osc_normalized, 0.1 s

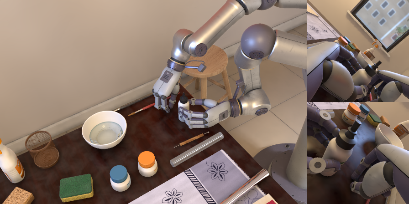R 646 158 16, 0 0 -100, 61 79 0, 4, tips 17 40 137, 23 62 138, 6 59 137, -11 28 71. L 582 200 66, 94 -32 -8, -33 -94 -8, 31, tips 17 -28 136, 25 -75 137, 5 -74 138, -14 -72 133. Camera 531 990 901, 14 -69 -71, -99 -12 -7

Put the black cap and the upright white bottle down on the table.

[0.000, 0.000, -0.006, 0.000, 0.000, 0.000, 1.00, 0.000, 0.000, 0.000, 0.000, 0.000, 0.000, 0.000, 0.000, 0.000, 0.000, 0.000, 0.000, 0.000, 0.000, 0.000, 0.000, 0.000, 0.000, 0.66, 0.000, 0.057, 0.013, 0.000, -0.032, 0.006, 0.000, -0.025, 0.013, 0.000, -0.013, 0.000]
